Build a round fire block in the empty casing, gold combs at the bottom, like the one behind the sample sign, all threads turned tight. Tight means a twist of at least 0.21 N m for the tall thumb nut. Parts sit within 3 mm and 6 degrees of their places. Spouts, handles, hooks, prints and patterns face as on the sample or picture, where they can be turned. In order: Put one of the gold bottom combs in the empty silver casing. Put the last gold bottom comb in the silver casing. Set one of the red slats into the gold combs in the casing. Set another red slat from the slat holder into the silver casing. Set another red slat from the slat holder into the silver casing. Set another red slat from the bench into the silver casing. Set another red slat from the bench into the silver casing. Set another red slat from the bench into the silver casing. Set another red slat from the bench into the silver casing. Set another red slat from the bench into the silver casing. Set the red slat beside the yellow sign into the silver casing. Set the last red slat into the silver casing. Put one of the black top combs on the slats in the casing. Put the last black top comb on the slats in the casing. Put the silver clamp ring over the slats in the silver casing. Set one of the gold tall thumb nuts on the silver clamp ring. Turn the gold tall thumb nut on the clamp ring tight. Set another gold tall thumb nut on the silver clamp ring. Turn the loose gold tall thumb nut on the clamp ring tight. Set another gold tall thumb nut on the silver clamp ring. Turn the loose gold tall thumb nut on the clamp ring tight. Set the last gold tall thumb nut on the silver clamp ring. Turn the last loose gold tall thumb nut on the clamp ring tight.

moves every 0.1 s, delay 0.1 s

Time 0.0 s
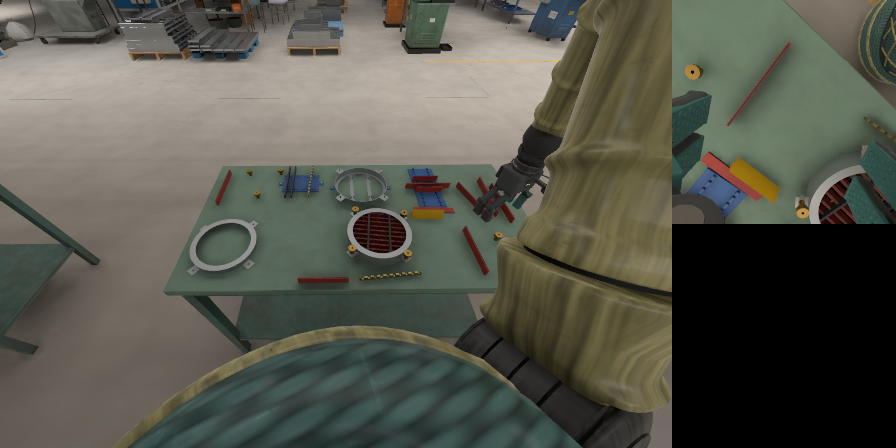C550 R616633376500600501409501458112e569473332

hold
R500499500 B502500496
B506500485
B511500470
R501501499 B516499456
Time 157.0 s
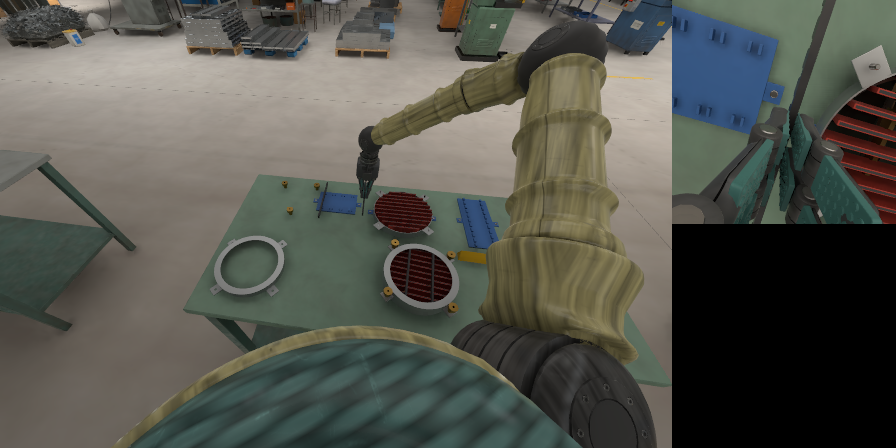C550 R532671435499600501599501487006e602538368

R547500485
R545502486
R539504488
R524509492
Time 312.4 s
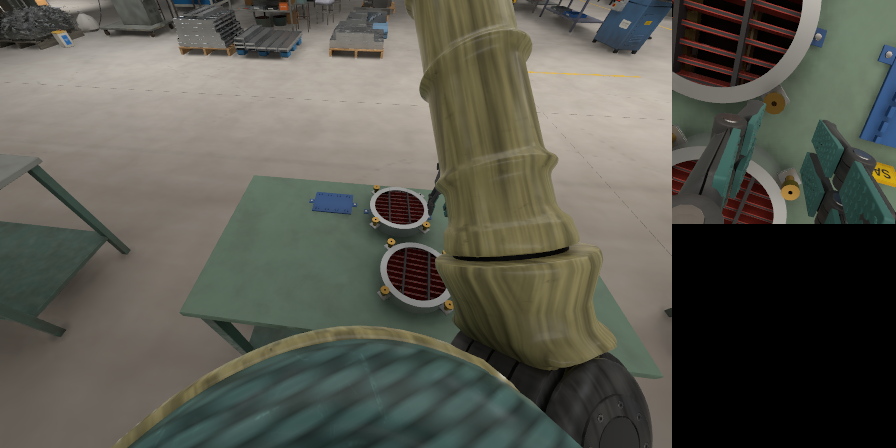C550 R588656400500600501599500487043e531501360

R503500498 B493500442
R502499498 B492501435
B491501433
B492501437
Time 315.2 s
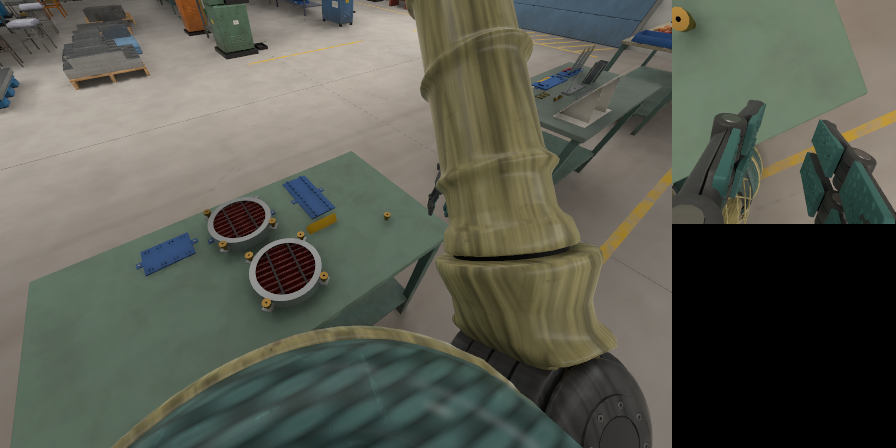C550 R588657401500600501599500488043e531501360

R475510515500483500500
R468512519500478500500
R463513522500474500500
R461515522500472500500
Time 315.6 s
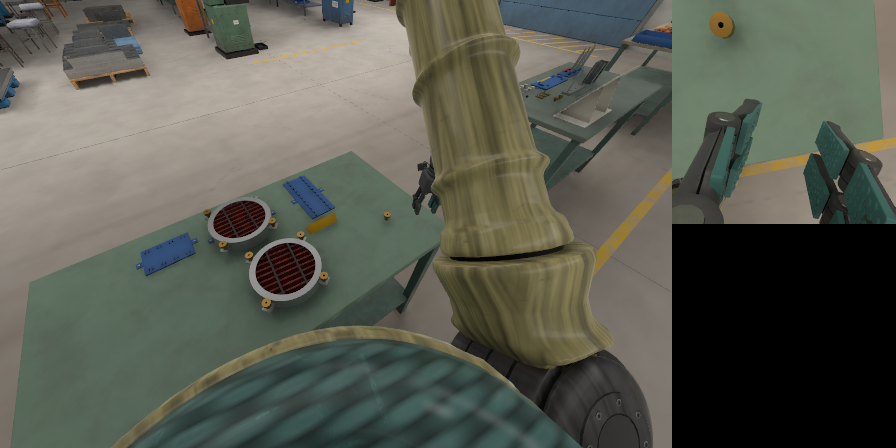C550 R573662409500600500598500522049e526505362

R461515523500473500500
R461515523501473500500
R464514522501474500500
R468513519501477500500
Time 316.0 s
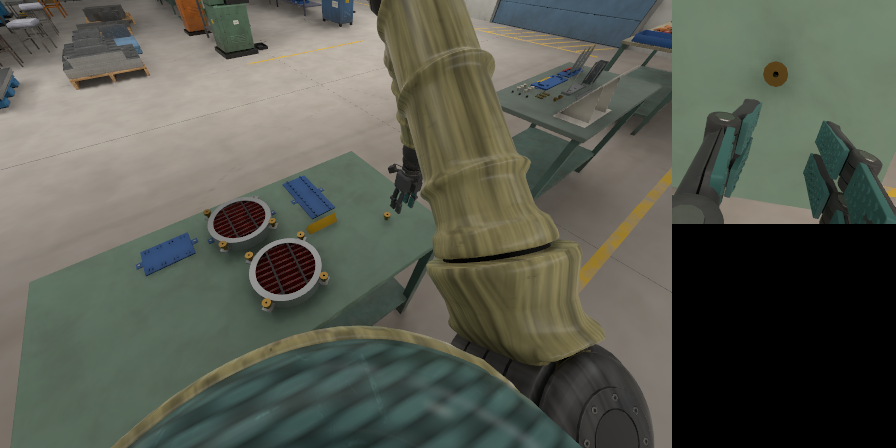C550 R557669419501600500581499559049e520511364

R478513512500485500500
R490512506500493500500
R497507502
hold
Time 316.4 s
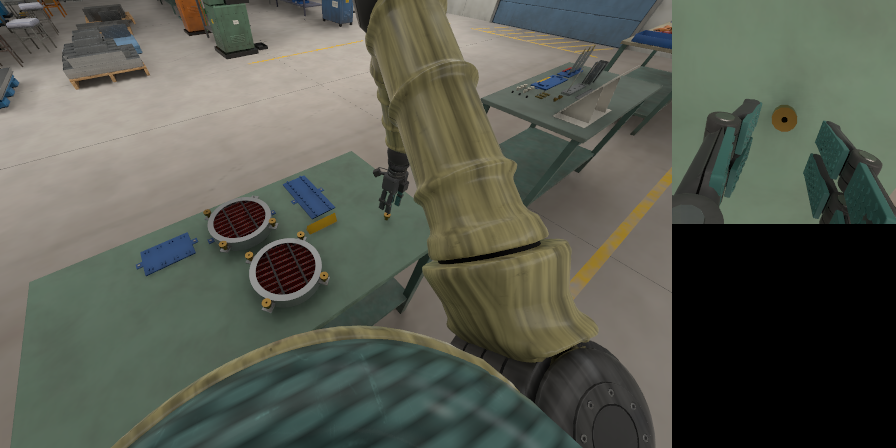C550 R550674422501600500571499570049e519515366

hold
hold
hold
hold
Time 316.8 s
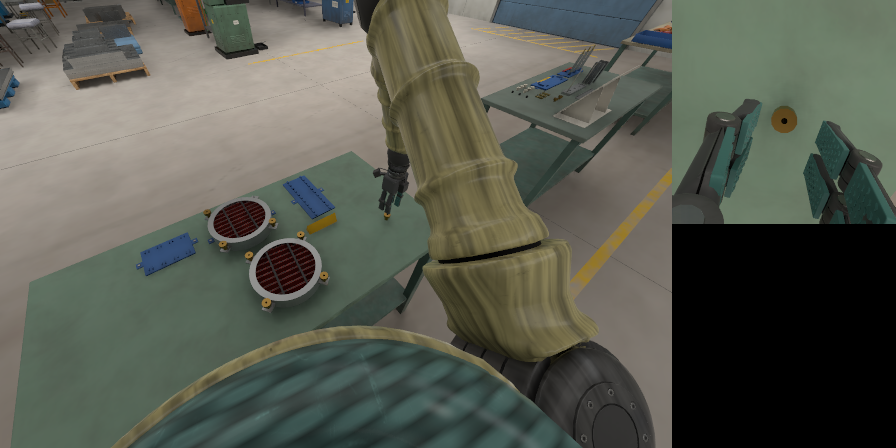C550 R551674423501600500571499570049e519515366

hold
R501500499
hold
hold
hold
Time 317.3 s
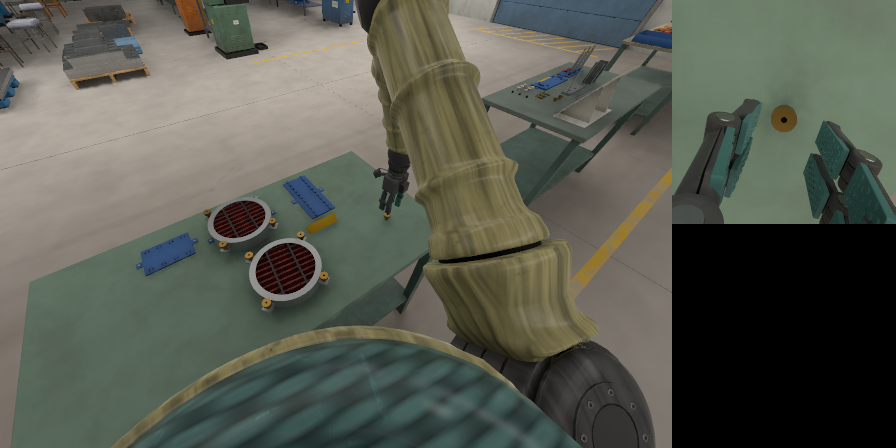C550 R551674422501600500571499570049e519515366

R499508500500500500494
R499518500
R499523500
R499523501
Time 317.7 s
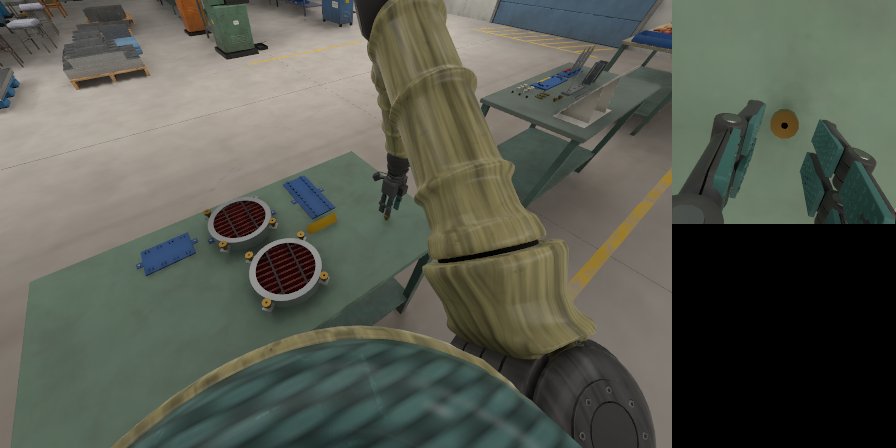C550 R551679423501600500571499570043e520518368

R500518500
R500511499
R499505499
hold
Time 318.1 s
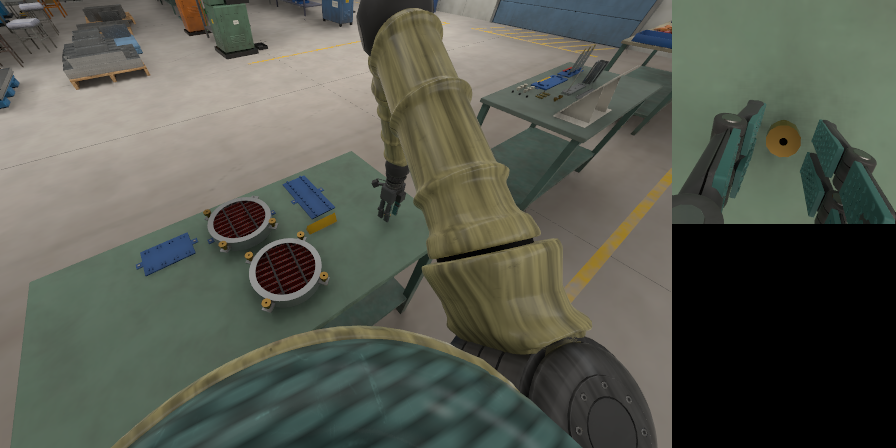C550 R551686422501600500571500570043e521524371

hold
R500499500501500500460
R500499500501500500460
R500500500500499500460
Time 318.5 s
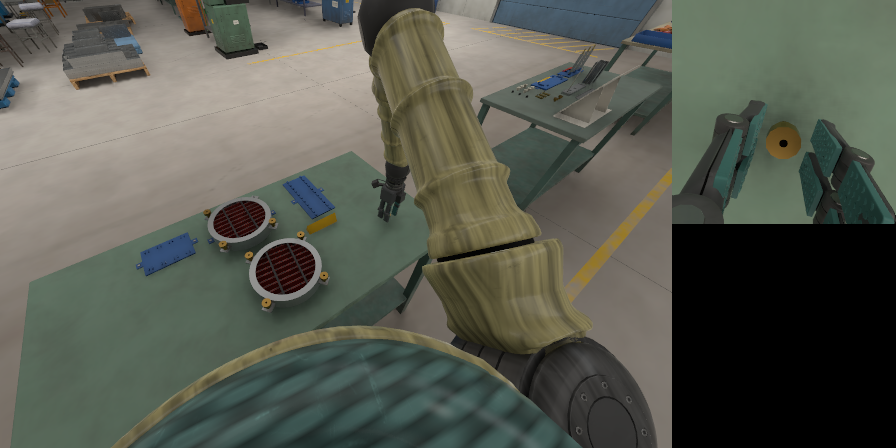C550 R551686423501600501571499570033e522524371

hold
R500500499500500500500
hold
hold
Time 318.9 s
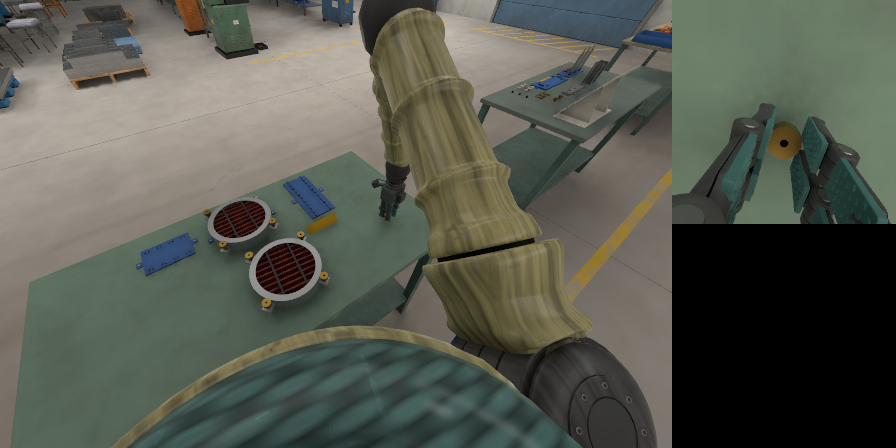C550 R551686423500600501571499571024e522524371

hold
R499500500
hold
hold
R499493500
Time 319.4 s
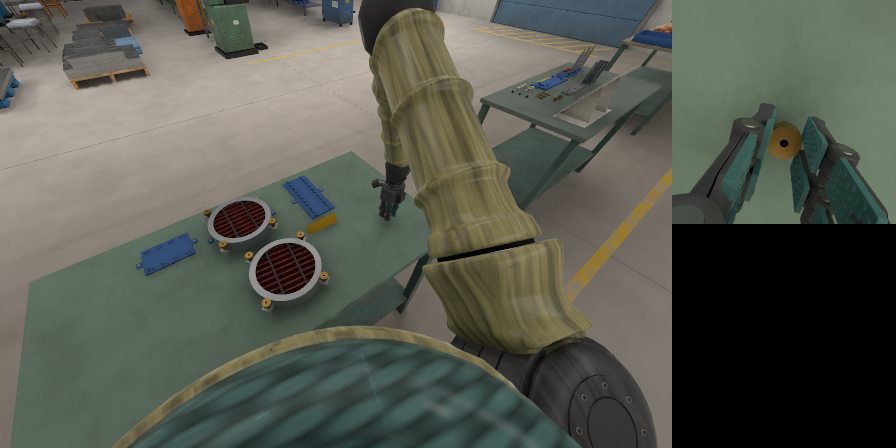C550 R551686423501600501571499571024e522524371

R496485500
R488477502
R479472502
R471467504500499500500
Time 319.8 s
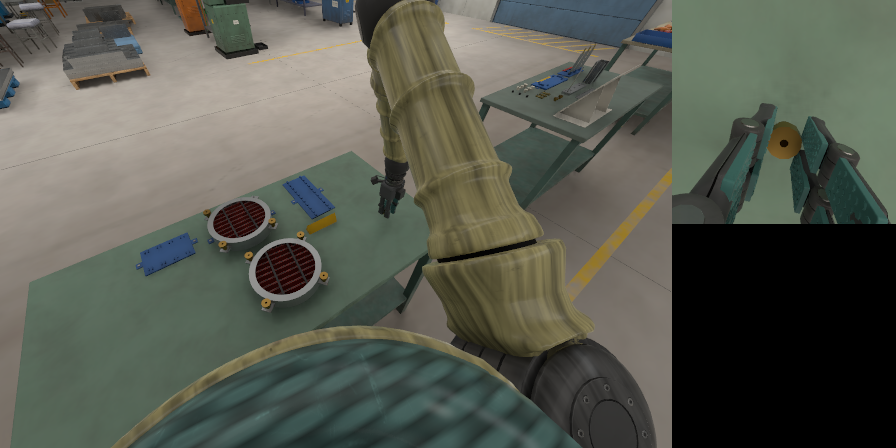C550 R548681423500600501571499571024e519520369

R465466505500496500500
R459473507499487500500
R455485507499477500500
R453494508500471500500
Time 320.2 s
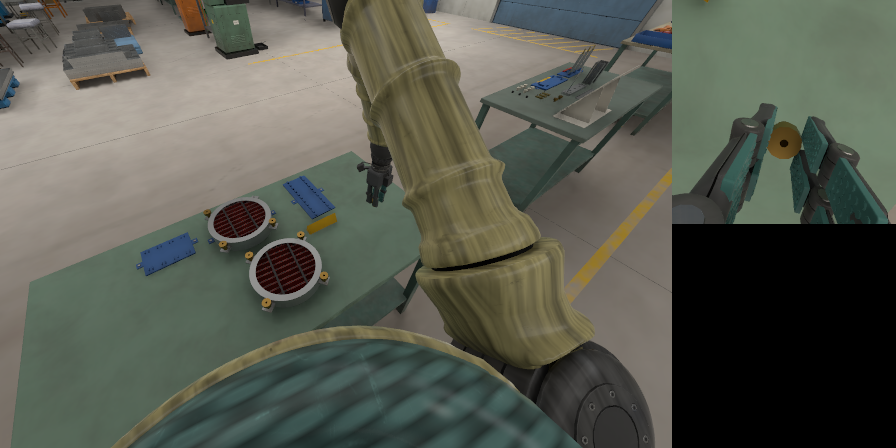C550 R533668425500600501564499577024e507512361

R454498508500469501500
R455499507500469501500
R456499507500468501500
R456500507500468500500
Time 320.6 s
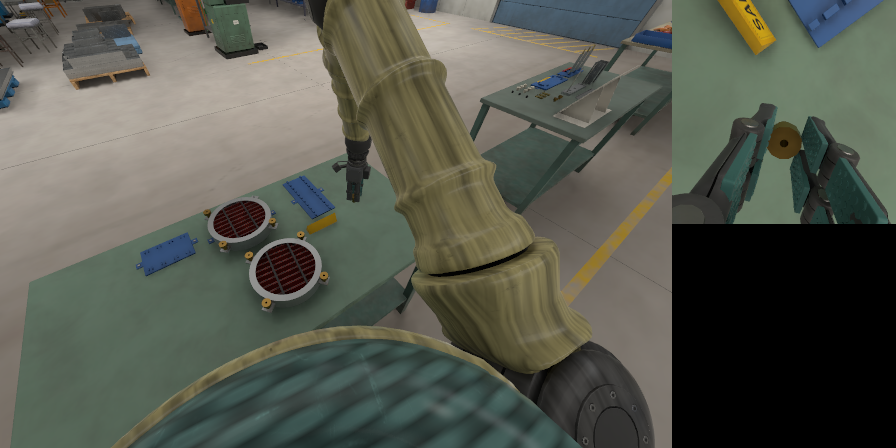C550 R513666428500600500523500597024e501512358

R454500508500468500500
R455500507500469501500
R455499507500468501500
R455499507500468501500
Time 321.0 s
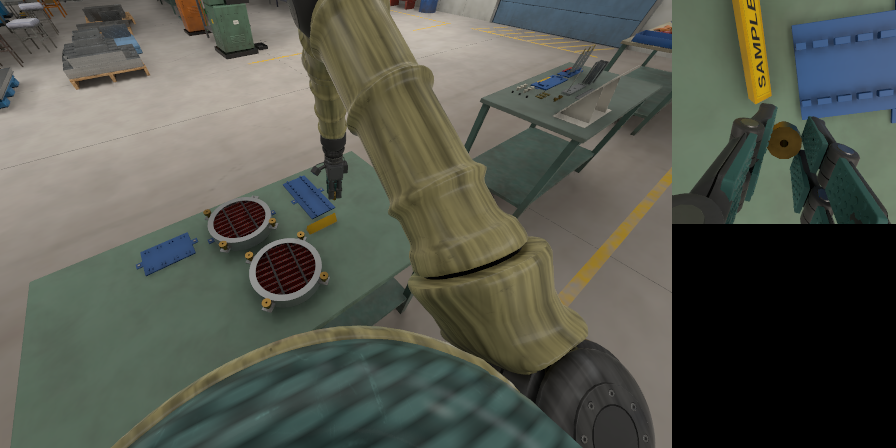C550 R493666431500600500474500597024e497514357

R456500507500469500500
R455500507500468500500
R454499507500468501500
R455499507500468501500
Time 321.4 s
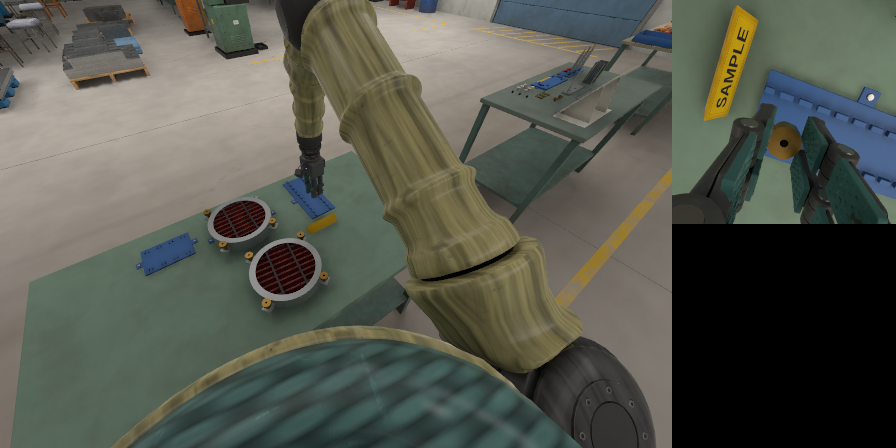C550 R471666435500600499427501568024e492520358

R455500507500468501500
R455500507500468501500
R455500507500468500500
R456499508501469500500
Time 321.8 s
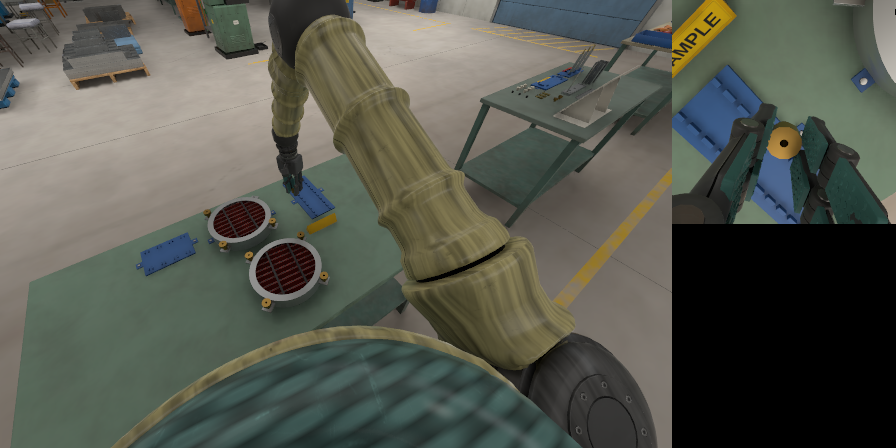C550 R453666437500600499405501531024e489525359

R455500507501469501500
R454499507500468501500
R455500507500468501500
R455500507500468501500
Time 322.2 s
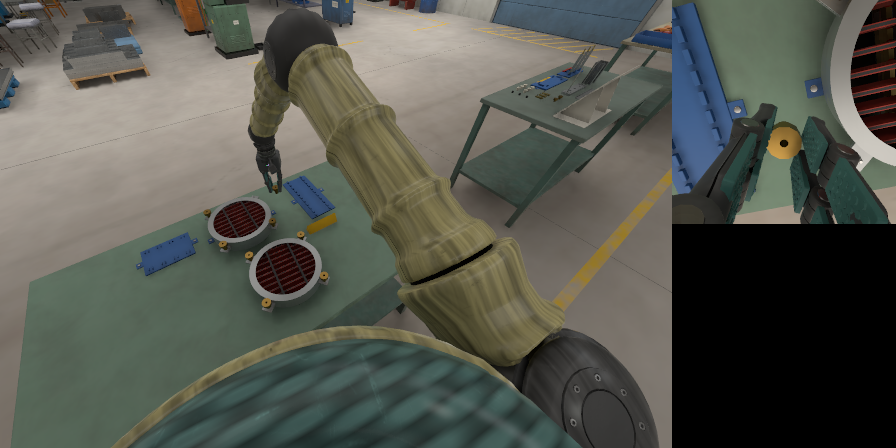C550 R430666441501600499403501477024e484538362

R456501507500469500500
R460505507501472500500
R467510505501476501500
R479515503500485501500
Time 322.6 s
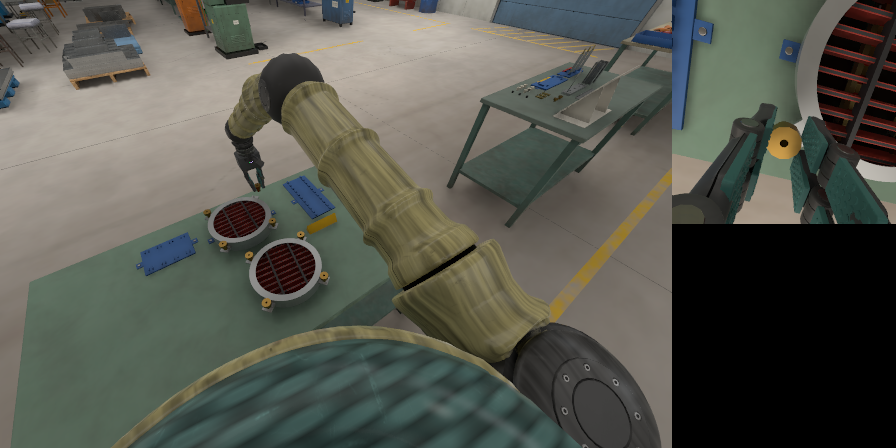C550 R414667443501600500420501440024e479549362

R492516501500494501500
R499510500
hold
R500499500
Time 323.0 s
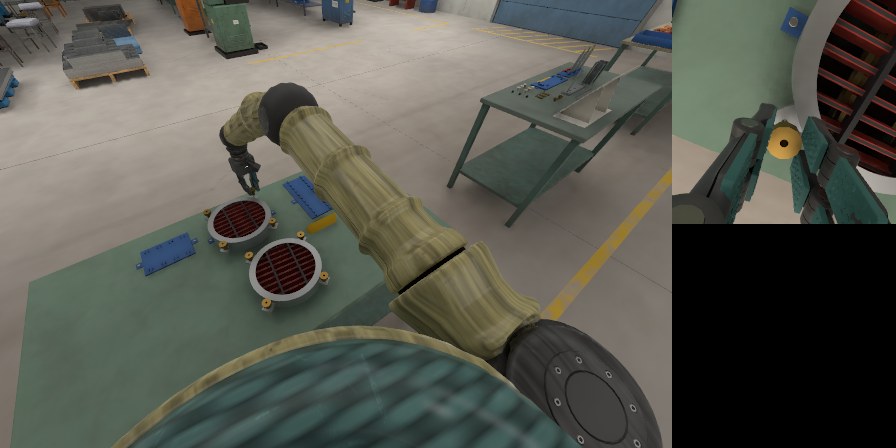C550 R408673444500600500429500429024e477559363

hold
hold
R499502500
R498503499
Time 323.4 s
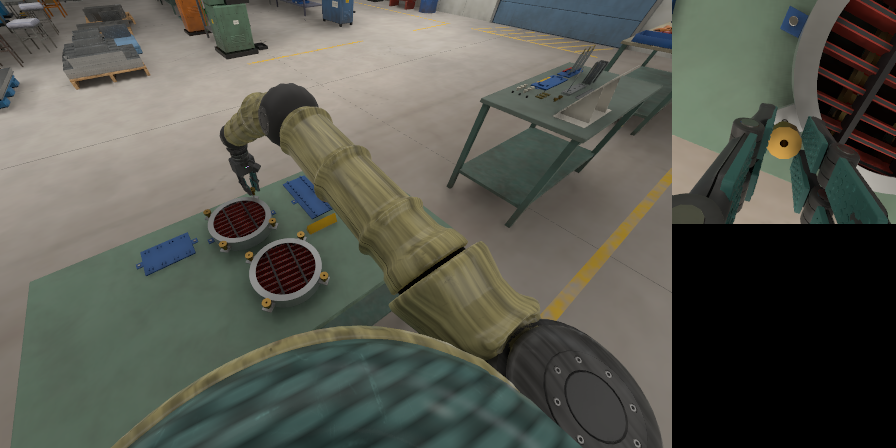C550 R408673444500600500429500429024e477559363

R498505499
R499505500
R500505500
R501505500501500501500
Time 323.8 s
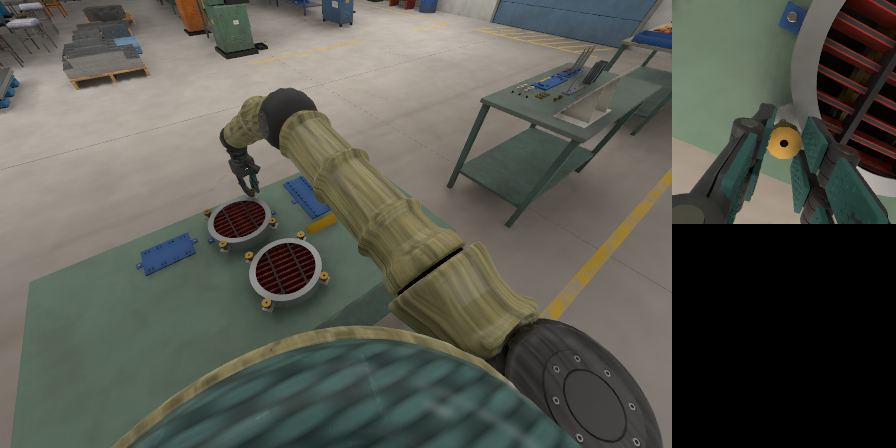C550 R408675444500600500429500429024e476562363

R500505500
R500498500500500500500
hold
hold
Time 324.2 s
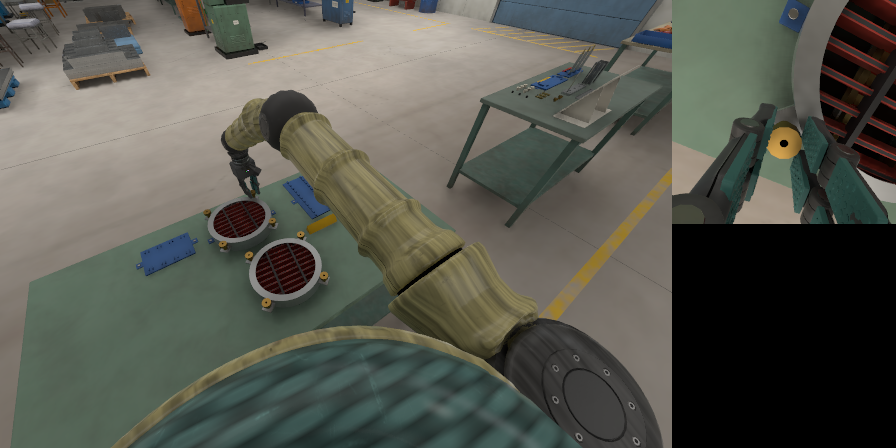C550 R408676444500600500429500429024e476562363

hold
hold
hold
hold
R501500499
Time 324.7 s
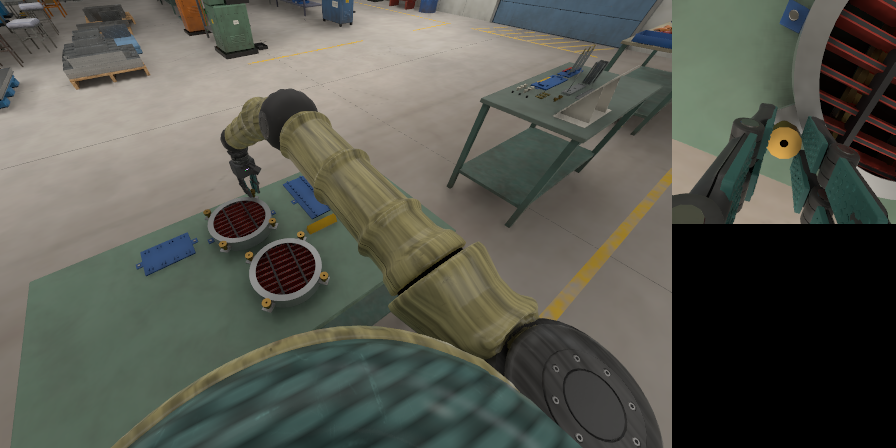C550 R408676444500600500429500429024e477561363

hold
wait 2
R500501499
R500502499
R500503500
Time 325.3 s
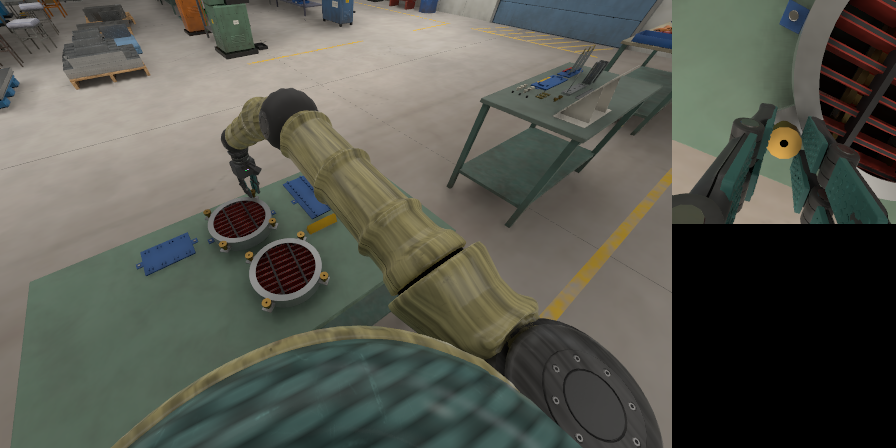C550 R408676444499600500429500429024e477561363

R500504500
hold
hold
R500502499500514500500
